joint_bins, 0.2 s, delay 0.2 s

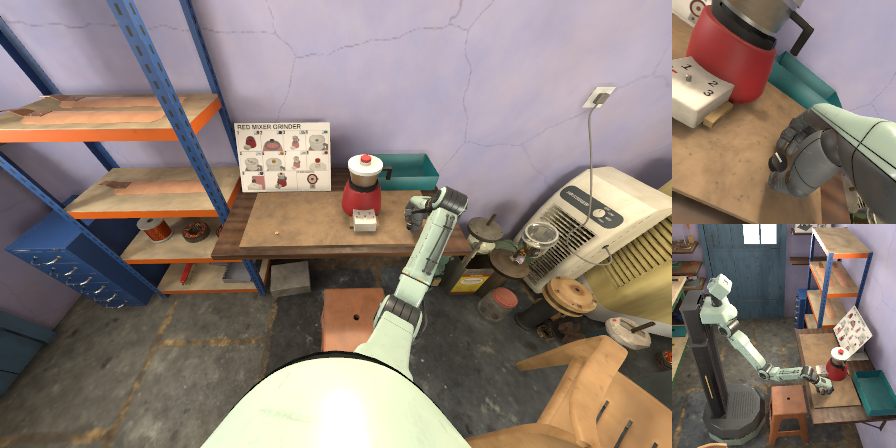R joints 32 39 86 19 -88 -23, 714 -295 43, 5 1 -100, 100 -5 5, 41, tips 19 26 149, 31 86 150, 8 86 150, -13 48 80. Torso joints 464. Base. Head 0 46. Camera 110 0 665, 69 0 -72, 0 -100 0

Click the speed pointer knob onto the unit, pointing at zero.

115 126 131 84 125 183 91 128 128 128 128 128 128 128 128 128 128 128 128 128 128 128 128 128 128
